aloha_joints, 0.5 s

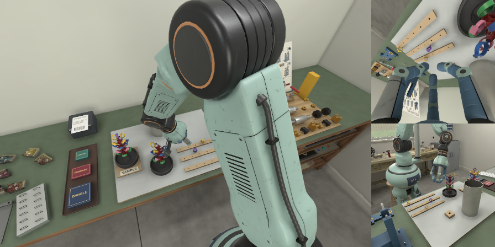R joints -2 20 120 -46 39 31, 417 -95 151, 7 -44 -89, 99 15 0, 20, tips 0 -18 147, 15 9 147, -16 9 147. Torso joints 285. Base. Camera 37 164 736, 56 -40 -73, -58 -82 0
[-0.040, 0.347, 2.097, -0.799, 0.682, 0.544, 0.14, 0.000, -0.018, 0.147, 0.015, 0.009, 0.147, -0.016, 0.009, 0.147, 0.285, 0.000, 0.000, 0.000]

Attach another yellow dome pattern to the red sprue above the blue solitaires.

[0.141, 0.433, 2.000, -0.605, 0.631, 0.811, 0.14, 0.000, -0.018, 0.147, 0.016, 0.009, 0.147, -0.016, 0.009, 0.147, 0.285, 0.000, 0.000, 0.000]
